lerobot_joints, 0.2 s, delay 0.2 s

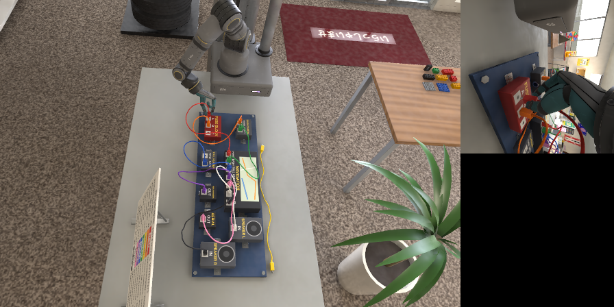R joints 18 31 -37 135 -114 -75 -41, 304 -106 85, 60 10 -79, -17 99 0, 3, tips 15 28 105, 14 50 105, 6 38 53. Torso joints 580. Base. Camera 1176 -144 1184, -51 10 -85, 2 99 11
{"j1.pos": 18.1, "j2.pos": 31.2, "j3.pos": -37.0, "j4.pos": 135.3, "j5.pos": -113.9, "j6.pos": -74.5, "j7.pos": -40.7, "grip.pos": 4, "thumb_x.pos": 14.6, "thumb_y.pos": 28.1, "thumb_z.pos": 104.8, "index_x.pos": 14.1, "index_y.pos": 49.6, "index_z.pos": 105.4, "middle_x.pos": 5.8, "middle_y.pos": 37.8, "middle_z.pos": 52.8, "t1.pos": 579.9, "forward.pos": 0.0, "left.pos": 0.0, "turn_left.pos": 0.0}

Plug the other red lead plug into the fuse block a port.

{"j1.pos": 17.8, "j2.pos": 32.3, "j3.pos": -36.4, "j4.pos": 135.1, "j5.pos": -113.0, "j6.pos": -73.3, "j7.pos": -40.8, "grip.pos": 0, "thumb_x.pos": 15.7, "thumb_y.pos": 39.3, "thumb_z.pos": 101.0, "index_x.pos": 15.6, "index_y.pos": 37.5, "index_z.pos": 101.2, "middle_x.pos": 5.8, "middle_y.pos": 37.9, "middle_z.pos": 52.8, "t1.pos": 579.9, "forward.pos": 0.1, "left.pos": 0.2, "turn_left.pos": 0.0}
